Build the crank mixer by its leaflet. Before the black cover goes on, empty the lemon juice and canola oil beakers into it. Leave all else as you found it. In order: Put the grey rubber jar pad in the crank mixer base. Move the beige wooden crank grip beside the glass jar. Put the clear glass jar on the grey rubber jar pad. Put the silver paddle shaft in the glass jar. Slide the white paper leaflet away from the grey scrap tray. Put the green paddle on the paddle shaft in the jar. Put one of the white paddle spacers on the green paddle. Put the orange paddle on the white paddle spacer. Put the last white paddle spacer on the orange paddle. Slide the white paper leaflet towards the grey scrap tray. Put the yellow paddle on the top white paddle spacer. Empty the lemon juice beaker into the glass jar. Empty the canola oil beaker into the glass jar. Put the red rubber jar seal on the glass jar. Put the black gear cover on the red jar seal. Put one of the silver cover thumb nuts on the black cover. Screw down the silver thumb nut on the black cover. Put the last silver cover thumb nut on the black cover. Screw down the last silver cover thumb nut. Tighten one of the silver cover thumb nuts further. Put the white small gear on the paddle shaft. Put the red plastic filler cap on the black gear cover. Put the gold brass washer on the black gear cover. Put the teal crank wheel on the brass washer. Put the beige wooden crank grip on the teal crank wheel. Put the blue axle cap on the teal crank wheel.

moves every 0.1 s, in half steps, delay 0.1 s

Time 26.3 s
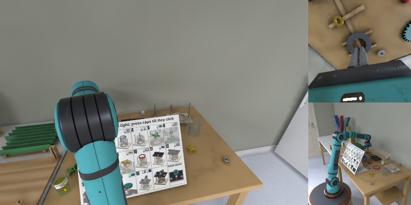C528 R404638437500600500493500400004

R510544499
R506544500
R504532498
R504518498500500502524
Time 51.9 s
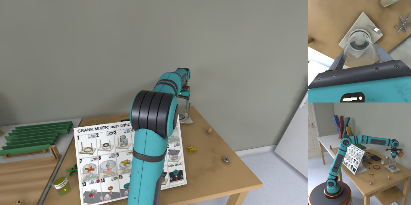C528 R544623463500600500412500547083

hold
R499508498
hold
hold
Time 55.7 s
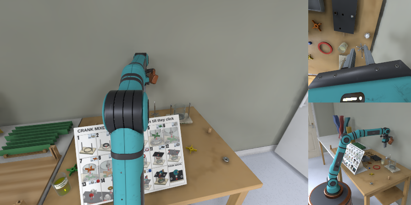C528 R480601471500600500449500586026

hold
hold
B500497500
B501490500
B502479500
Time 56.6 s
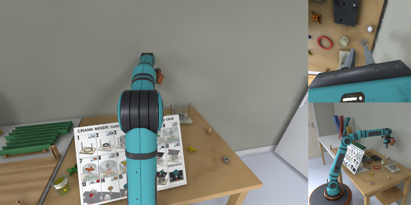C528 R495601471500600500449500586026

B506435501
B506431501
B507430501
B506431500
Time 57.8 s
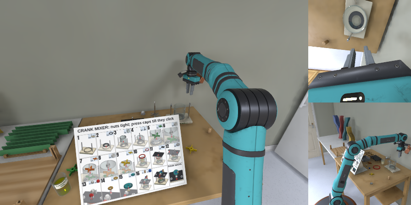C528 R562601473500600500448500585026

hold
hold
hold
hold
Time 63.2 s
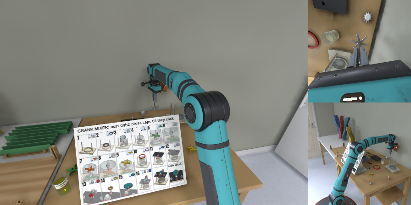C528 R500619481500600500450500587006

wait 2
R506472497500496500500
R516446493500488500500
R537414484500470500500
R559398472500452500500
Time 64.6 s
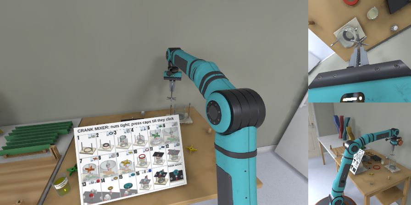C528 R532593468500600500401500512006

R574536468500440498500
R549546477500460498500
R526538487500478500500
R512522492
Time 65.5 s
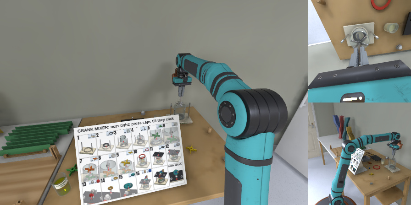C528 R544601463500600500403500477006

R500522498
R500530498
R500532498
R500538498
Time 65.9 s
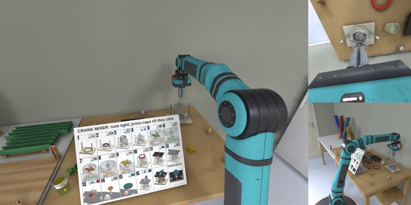C528 R544603463500600500403500477006

R501548496
R501558496
R503564497
R502566499
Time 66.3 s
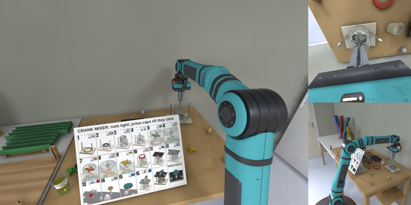C528 R544610463500600500403500477006

R502568499
R500566498
R500560498
R500542498
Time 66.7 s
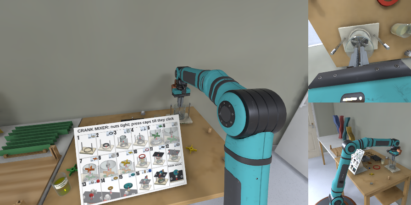C528 R544621463500600500403500477006

hold
hold
hold
hold
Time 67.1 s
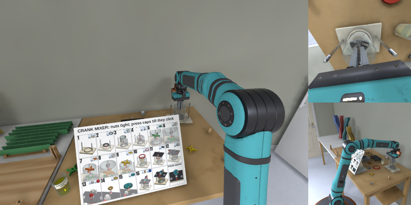C528 R544627463500600500403500477006

R500498498500500500516
hold
hold
hold
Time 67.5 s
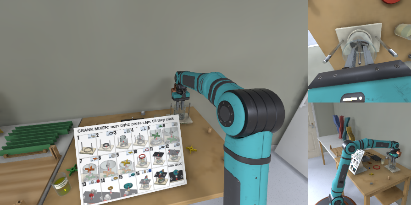C528 R544627463500600500403500477022

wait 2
R500470498
R500440498
R500406498
R499388496
R492386484501492502500
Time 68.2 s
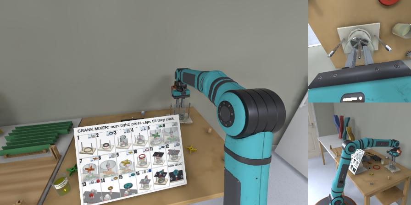C528 R544621463500600500403500477022

R477392468503484507500
R457400440503472511500
R437408417504460518518
R425416397504452520500
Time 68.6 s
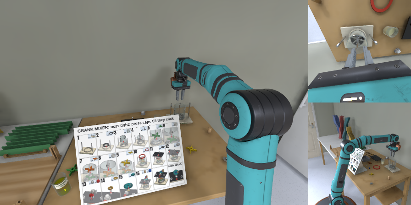C528 R541604459498600501404498471022

R415424388504446523500
R411434381502444525500
R408442376499442527500
R406446373497442527500
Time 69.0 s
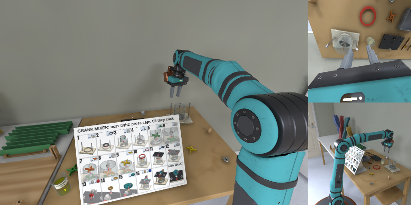C528 R527591441485599501419488443040

R405452370495442526500
R405454369493442526500
R406458366489442527500
R406462365487442526500
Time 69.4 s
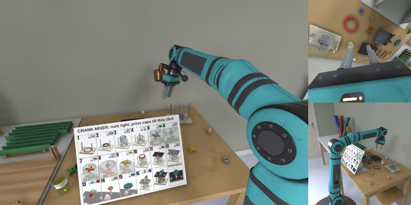C528 R513584422474596492442478422040

R406464363485442525500
R407468362483442523500
R409470361481442522500
R408476361480442520500
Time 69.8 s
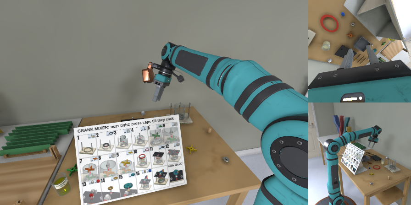C528 R500579404467592479467468411040

R410480361478444518500
R413488364479446516500
R419498372479448514500
R436510397482458510500
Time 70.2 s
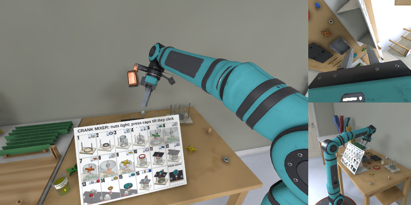C528 R486576383468586460498457410040

R454520425486470507500
R475520455489482505500
hold
R496506489
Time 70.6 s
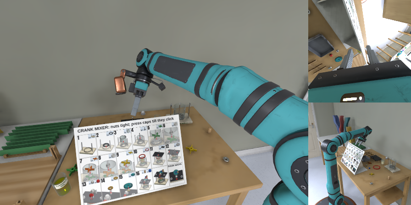C528 R477579369473581447518451415040

hold
hold
hold
R496512489
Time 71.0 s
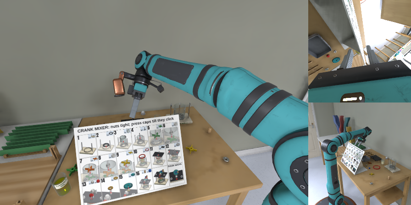C528 R477579369474580446519450416040

R490526481
R486538472
R485542468
R485544466
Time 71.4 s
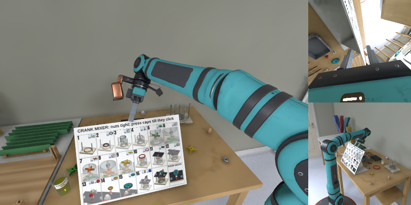C528 R475584366474580446519450416040

R487540468
R493528478
R497514487
hold
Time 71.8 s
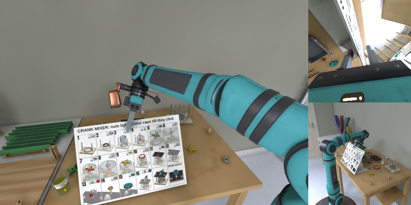C528 R473590362474580446519450416040

hold
hold
R500498498500500500460
hold
hold
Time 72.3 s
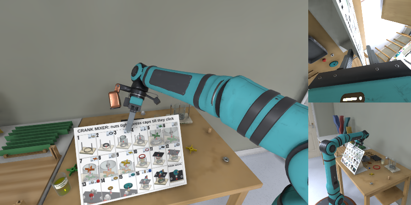C528 R473590362473580446519450416037

hold
hold
hold
R503492497
R503480497
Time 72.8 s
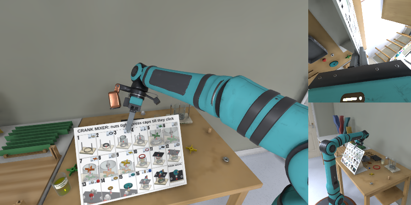C528 R473590362474580447519450416003

R503474497
hold
hold
R502492498
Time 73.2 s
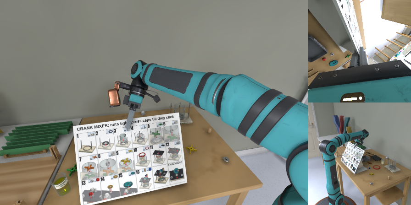C528 R473587362474580447519450415003

hold
hold
hold
R522496493498502500500
R544496485498504500500
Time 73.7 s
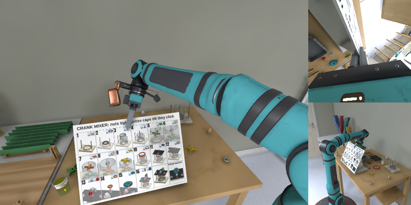C528 R473587362473580447519450415003

R571496475500506500500
R586494469500506500500
R597494465500508500500
R598496466
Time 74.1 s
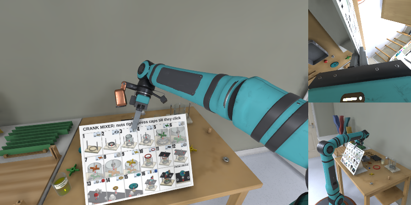C528 R481587359472580447517450415003

R589498468498506500500
R576500475500506500500
R554510481
R534518487
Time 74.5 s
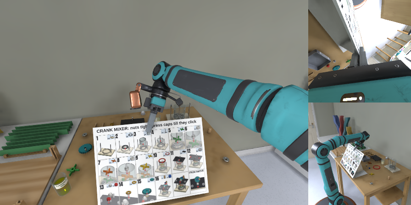C528 R495587355470580448514450415003

R517518493
hold
hold
hold
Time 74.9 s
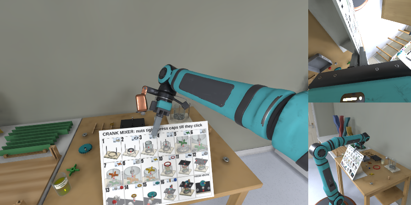C528 R499590353470580449513450414003

hold
R502498498500500500531
hold
hold
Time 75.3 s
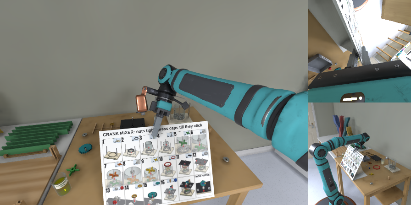C528 R499590353470580449513450414024

hold
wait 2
R509478509
R515458522
R521440533
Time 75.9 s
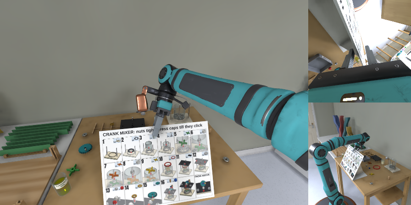C528 R500588355470580449513450414034

R523436538
R514440530500504500500
R496448524502508498500
R468458524505522497500
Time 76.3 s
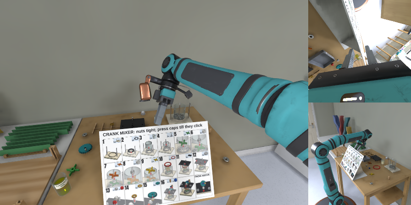C528 R502580360469580449512450414034

R437470532509538495500
R405488540513560491500
R380506548517576487508
R366522547515586483500
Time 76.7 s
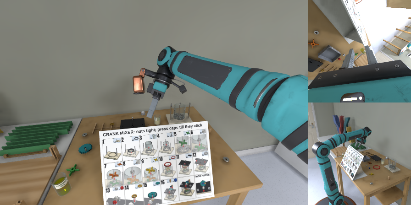C528 R493576365463584460492454412034

R361536543515592482500
R361546537514594482500
R362552528513594479500
R365558519508594479500
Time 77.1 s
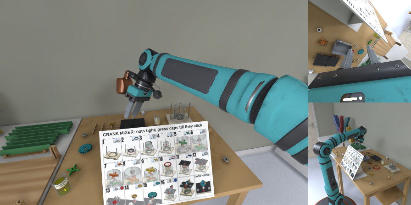C528 R472582372460590485448463423042

R367562512506592478500
R371566505503592477500
R373570499500592477500
R376574491496590479500
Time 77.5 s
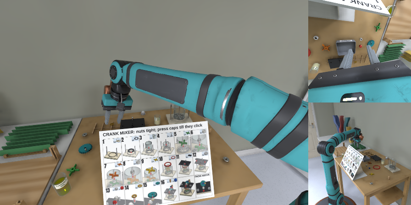C528 R452591374469595504413474457042

R377576483493588480500
R382578476491588481500
R385580470489586482500
R389584464486584486500
